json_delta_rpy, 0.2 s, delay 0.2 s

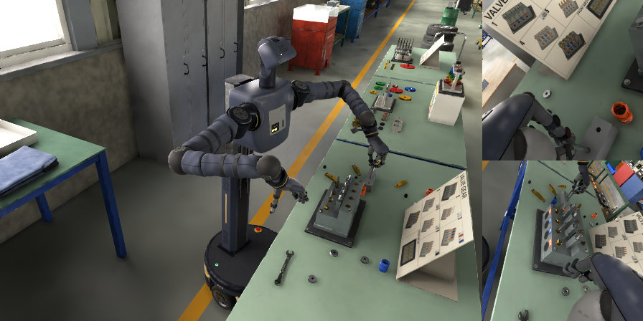R 420 -370 1089, 0 1 -100, 21 98 1, 96, tips 15 -12 123, 21 106 124, 4 106 125, -13 107 122, -28 104 102. L 491 290 967, 0 0 -100, -96 29 0, 0, tips 15 -38 124, 23 -50 126, 7 -55 125, -10 -40 64, -21 -39 57. Base. Camera 883 -1178 1823, -54 66 -53, 76 65 3

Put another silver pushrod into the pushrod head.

{"left": {"position": {"x": 0.4, "y": -2.9, "z": 26.2}}}
